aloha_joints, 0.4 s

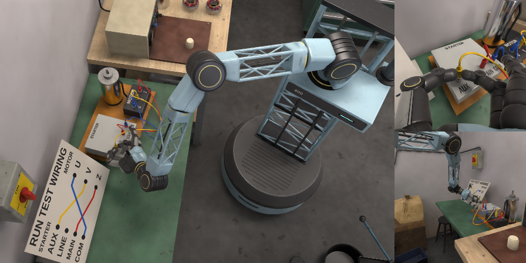R joints 48 81 34 74 66 -85 52, 673 -587 111, -25 -87 -43, -96 27 0, 6, tips 0 -17 158, 30 93 176, 0 12 161, -30 94 177. Torso joints 680. Base. Camera 1131 -17 1690, -40 -19 -90, -53 84 6
[0.830, 1.422, 0.601, 1.300, 1.159, -1.486, 0.907, 0.04, 0.000, -0.017, 0.158, 0.030, 0.093, 0.176, 0.000, 0.012, 0.161, -0.030, 0.094, 0.177, 0.680, 0.000, 0.000, 0.000]

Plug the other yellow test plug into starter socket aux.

[0.826, 1.433, 0.597, 1.290, 1.156, -1.483, 0.910, 0.00, 0.000, -0.011, 0.154, 0.030, 0.094, 0.176, 0.000, 0.001, 0.155, -0.030, 0.094, 0.177, 0.680, 0.000, 0.000, 0.000]
